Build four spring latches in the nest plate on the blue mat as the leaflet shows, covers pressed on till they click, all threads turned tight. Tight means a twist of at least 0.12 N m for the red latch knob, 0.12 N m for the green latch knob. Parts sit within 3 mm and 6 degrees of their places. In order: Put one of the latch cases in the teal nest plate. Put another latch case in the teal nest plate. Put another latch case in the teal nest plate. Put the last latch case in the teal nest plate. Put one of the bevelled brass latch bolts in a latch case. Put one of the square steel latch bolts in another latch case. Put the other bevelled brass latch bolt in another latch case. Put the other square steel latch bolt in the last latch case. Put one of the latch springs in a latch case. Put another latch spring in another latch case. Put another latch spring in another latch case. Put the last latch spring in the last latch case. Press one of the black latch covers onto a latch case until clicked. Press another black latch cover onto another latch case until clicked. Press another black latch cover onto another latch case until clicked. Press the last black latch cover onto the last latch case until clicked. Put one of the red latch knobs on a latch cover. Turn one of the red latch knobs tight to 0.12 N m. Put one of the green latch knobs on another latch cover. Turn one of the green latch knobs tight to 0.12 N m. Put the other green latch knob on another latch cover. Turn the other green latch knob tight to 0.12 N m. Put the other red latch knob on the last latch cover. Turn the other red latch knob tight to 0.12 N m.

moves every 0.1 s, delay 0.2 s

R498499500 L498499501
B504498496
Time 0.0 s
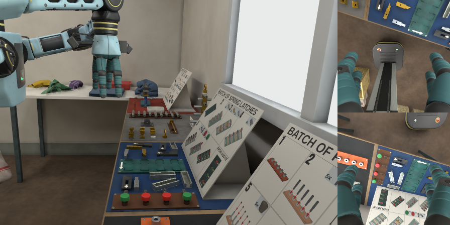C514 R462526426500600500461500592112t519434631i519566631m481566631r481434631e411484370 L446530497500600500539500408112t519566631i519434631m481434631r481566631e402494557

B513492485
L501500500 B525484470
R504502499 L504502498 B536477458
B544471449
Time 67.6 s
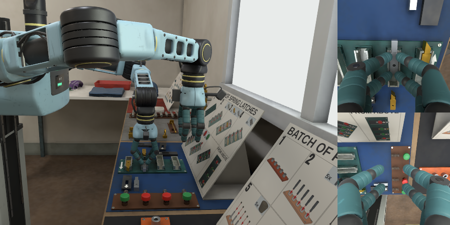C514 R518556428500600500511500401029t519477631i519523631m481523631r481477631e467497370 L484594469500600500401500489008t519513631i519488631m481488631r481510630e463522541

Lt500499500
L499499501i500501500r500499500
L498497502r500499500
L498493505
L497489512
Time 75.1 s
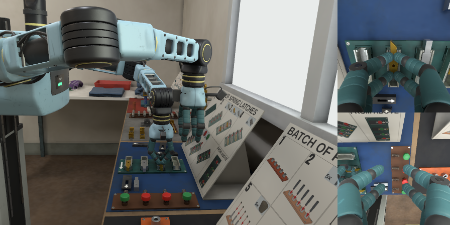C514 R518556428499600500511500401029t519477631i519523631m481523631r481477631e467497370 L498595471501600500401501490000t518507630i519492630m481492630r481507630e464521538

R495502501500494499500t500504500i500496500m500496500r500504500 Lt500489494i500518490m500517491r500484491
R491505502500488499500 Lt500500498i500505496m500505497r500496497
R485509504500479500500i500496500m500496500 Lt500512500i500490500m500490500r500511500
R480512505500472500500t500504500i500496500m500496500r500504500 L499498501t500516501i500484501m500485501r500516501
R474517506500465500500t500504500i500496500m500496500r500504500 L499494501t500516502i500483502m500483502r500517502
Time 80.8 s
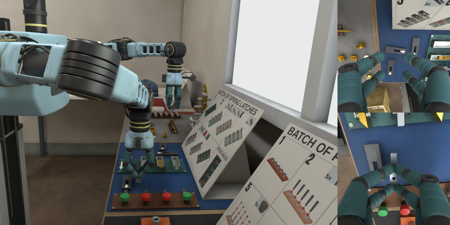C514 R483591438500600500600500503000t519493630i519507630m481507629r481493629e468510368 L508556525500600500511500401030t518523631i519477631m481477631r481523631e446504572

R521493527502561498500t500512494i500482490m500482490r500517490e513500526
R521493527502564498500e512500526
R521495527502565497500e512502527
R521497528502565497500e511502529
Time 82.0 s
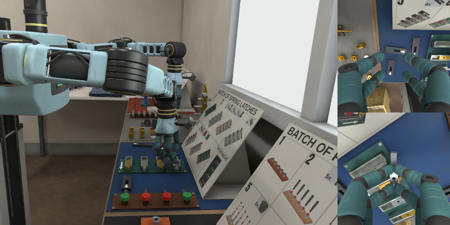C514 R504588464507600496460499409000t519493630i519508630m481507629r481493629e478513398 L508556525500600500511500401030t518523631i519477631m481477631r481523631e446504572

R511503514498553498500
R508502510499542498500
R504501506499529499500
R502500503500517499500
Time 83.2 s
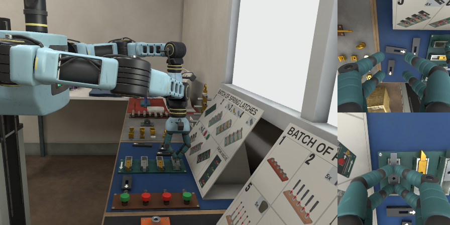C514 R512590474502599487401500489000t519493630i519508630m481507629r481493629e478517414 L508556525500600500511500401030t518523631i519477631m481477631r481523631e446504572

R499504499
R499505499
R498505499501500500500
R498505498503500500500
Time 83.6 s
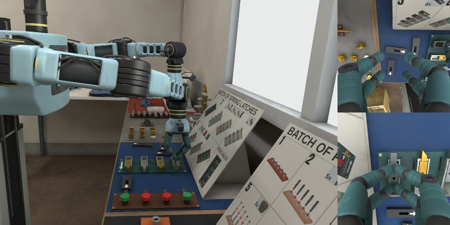C514 R512591474502599487401500489000t519493630i519508630m481508629r481493629e478518414 L508556525500600500511500401030t518523631i519477631m481477631r481523631e446504572

R499504497506500501500
R499504496508500501500
R500503495508500501500
R500503495508500501500
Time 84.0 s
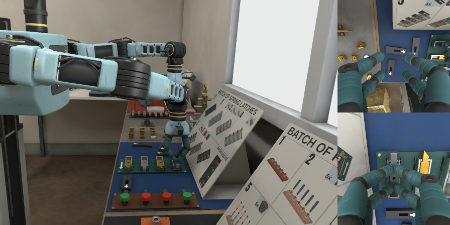C514 R512593474501599490401500489000t519493630i519508630m481507629r481493629e478519412 L508556525500600500511500401030t518523631i519477631m481477631r481523631e446504572

R499502496506500500500
R499501498
hold
R499499499
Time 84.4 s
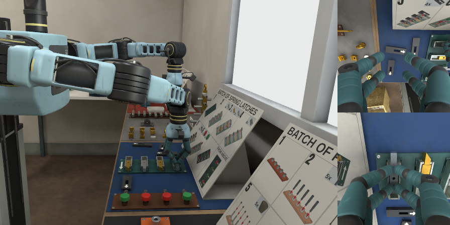C514 R512594473501600499401501489000t519493630i519508630m481507629r481493629e478520407 L508556525500600500511500401030t518523631i519477631m481477631r481523631e446504572

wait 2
Rt500510495i500484491m500484491r500516492
Rt500502498i500494496m500494496r500506497
Rt500492501i500506501m500506501r500493501
Rt500489502i500511502m500511502r500489502
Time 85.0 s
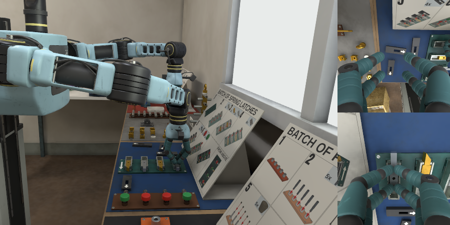C514 R512594472501600500401501489000t519493630i519508630m481508629r481493629e478520406 L508556525500600500511500401030t518523631i519477631m481477631r481523631e446504572

Rt500488502i500513502m500513502r500487502
Rt500494501i500508502m500508502r500492502
hold
hold
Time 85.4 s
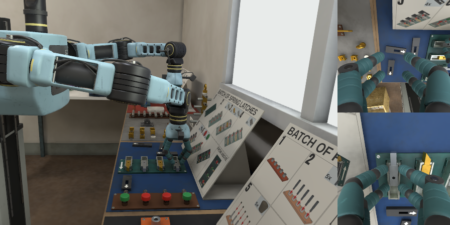C514 R512594472501600500401501489018t519482631i519517631m481517631r481483631e478520406 L508556525500600500511500401030t518523631i519477631m481477631r481523631e446504572

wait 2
R499497499
R499492499
R499487495501496501500
R500483487502490501500
R500482476503481501500
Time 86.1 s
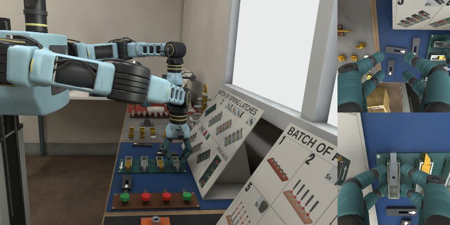C514 R512594472501600500401501489021t519481631i519519632m481519632r481481632e478520406 L508556525500600500511500401030t518523631i519477631m481477631r481523631e446504572

R501484464504471501500
R501486454504462502500
R502488446505456503500
R502492442505453504500
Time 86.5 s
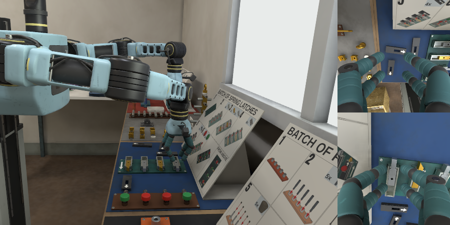C514 R512589468500600502403500476021t519481631i519519632m481519632r481481632e478517398 L508556525500600499511499401030t518523631i519477631m481477631r481523631e446504572

R502496440504451505500e487497459
R502501442504450506500e487499466
R502504446503450506500e490501476
R502506452502451506500e492502483
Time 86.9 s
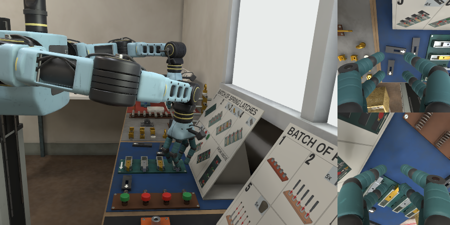C514 R513585449494600507430500428021t519481631i519519632m481519632r481481632e474516382 L508556525500600500511500401030t518523631i519477631m481477631r481523631e446504572

R502505459501453506500
R501504468501459506500
R500503477500467505500
R499502485500477503500
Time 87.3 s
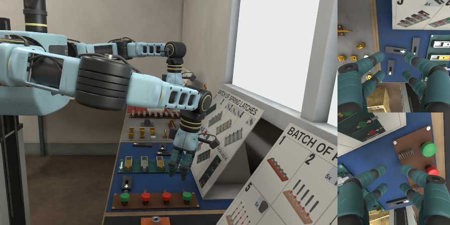C514 R513587432484599503479500402021t519481631i519519632m481519632r481481632e471516375 L508556525500600500511500401030t518523631i519477631m481477631r481523631e446504572

R499501492
R499500496500494501500
hold
hold
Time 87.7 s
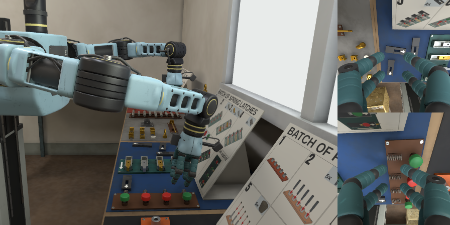C514 R513588426480598499508500400021t519481631i519519632m481519632r481481632e471517374 L508556525500600500511500401030t518523631i519477631m481477631r481523631e446504572

hold
R499503501
R499508501499500499500
R499514501
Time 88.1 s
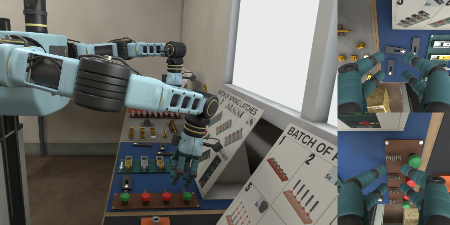C514 R513588425479598498511500401021t519481631i519519632m481519632r481481632e471517374 L508556525500600500511500401030t518523631i519477631m481477631r481523631e446504572

R499517501
R499516500
R499513500
R499508500
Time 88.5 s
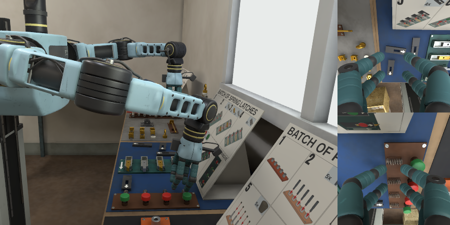C514 R513593426479598497511499401021t519481631i519519632m481519632r481481632e471518375 L508556525500600500511500401030t518523631i519477631m481477631r481523631e446504572

hold
hold
Ri500501500
hold
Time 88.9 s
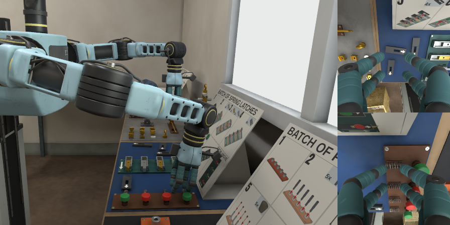C514 R513595426480598497511499401020t519481631i519518631m481519632r481481632e472520376 L508556525500600500511500401030t518523631i519477631m481477631r481523631e446504572

hold
Rt500505500i500495500m500494500r500506500
hold
Rt500505500m500494500r500506500
Rt500506500i500495500m500494500r500507500
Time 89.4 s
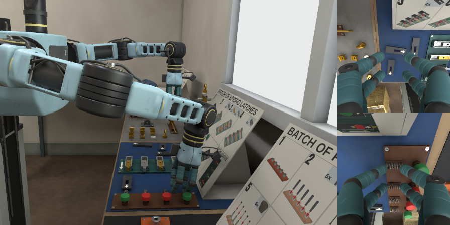C514 R513595426480598497511499401019t519482631i519517631m481518632r481482632e472520376 L508556525500600500511500401030t518523631i519477631m481477631r481523631e446504572

Rt500505500i500500499m500494500r500506500
Rt500501500m500494500r500506500
Rt500500499i500499499m500494499r500506499
Rt500504498i500494498m500496498r500504498
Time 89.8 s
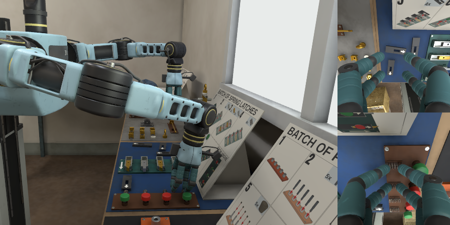C514 R514595426480598497511500401012t519487632i519515632m481511632r481490632e472520376 L508556525500600500511500401030t518523631i519477631m481477631r481523631e446504572

Rt500506498i500491498m500494497r500506497
Rm500495497
hold
hold
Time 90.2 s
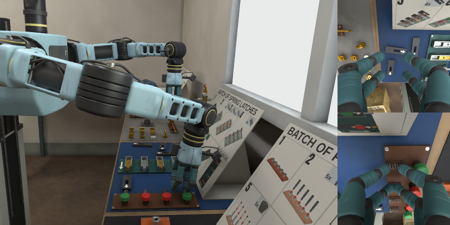C514 R514595426480598497511500401012t519487631i519515631m481506631r481494631e472520376 L508556525500600500511500401030t518523631i519477631m481477631r481523631e446504572

R498497499i500491497
R498492499
R498484501
R498476506
R497473516
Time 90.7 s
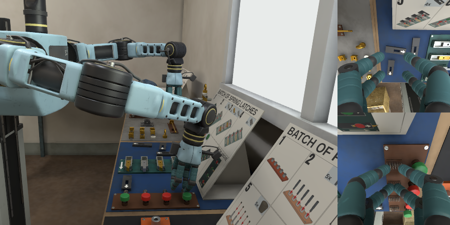C514 R513594426480598497511499401012t519487631i519515632m481506630r481494631e471519376 L508556525500600500511500401030t518523631i519477631m481477631r481523631e446504572

R496475530501500499500
R494480544503500499500
R492484554504500499500
R491488560505500498500
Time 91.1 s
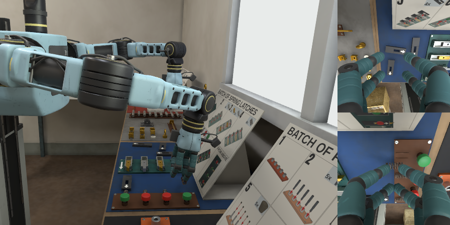C514 R513586432480598498511500401012t519487631i519515632m481506630r481494631e472517377 L508556525500600500511500401030t518523631i519477631m481477631r481523631e446504572

R490492562506501498500
R490497563507501498500
R490502564508501497500e508505539
R491506562508500497500e506505539
